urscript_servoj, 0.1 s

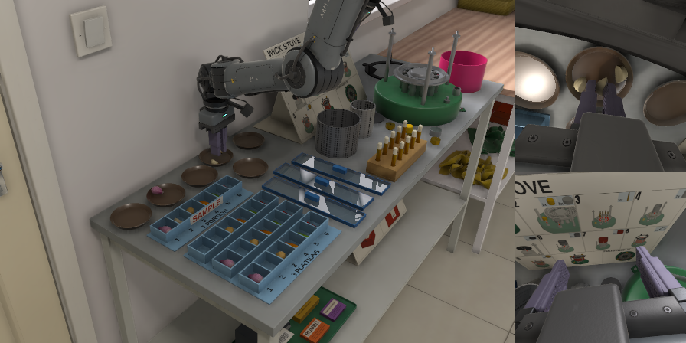R joints 5 64 -40 133 -53 -64 109, 349 -277 255, 48 -7 -87, 8 -99 12, 94. L joints 12 1 -13 64 -13 -75 29, 468 160 35, 0 0 -100, 6 -100 0, 14. Torso joints 628. Base. Camera -356 1075 739, 51 -67 -53, -80 -60 0
servoj([0.0942, 1.1118, -0.6972, 2.3273, -0.9201, -1.1144, 1.9094]) # right
rq_move(0) # right
servoj([0.2030, 0.0133, -0.2246, 1.1227, -0.2264, -1.3086, 0.4999]) # left
rq_move(217) # left
set_torso([0.628])
set_base([0.000, 0.000, 0.0000])

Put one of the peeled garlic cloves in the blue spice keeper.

servoj([0.1626, 0.0123, -0.1949, 1.2425, -0.2487, -1.3929, 0.4982]) # left
rq_move(220) # left
set_base([0.000, 0.000, 0.0003])
